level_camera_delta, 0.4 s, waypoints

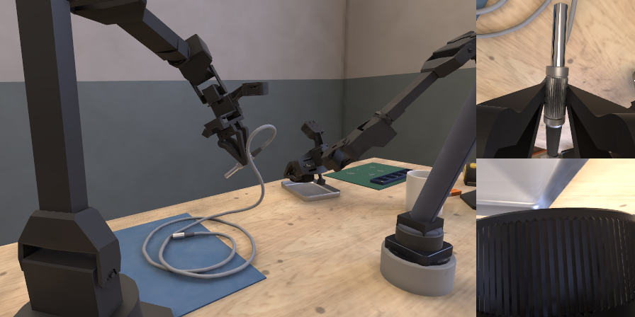R 155 226 827, -54 45 72, -80 1 -60, 62. L 10 132 610, 42 90 -8, 28 -5 96, 15. Camera 294, -1 21 98, 100 4 0

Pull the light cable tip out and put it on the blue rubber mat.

R524507539499516498496 L438550439513507541496
